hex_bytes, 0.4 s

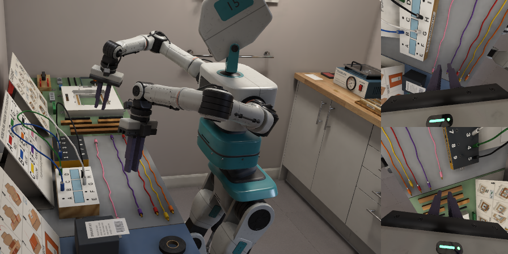R -320 680 1749, -19 98 10, -98 -20 8, 20. L -128 707 1278, -9 97 -21, 69 21 69, 20. Base. Camera 840, 4 39 92, 100 -10 0

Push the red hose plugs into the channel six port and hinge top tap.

6E94CC94B8015025DED8E55C9439228114FEA76D8E800800800
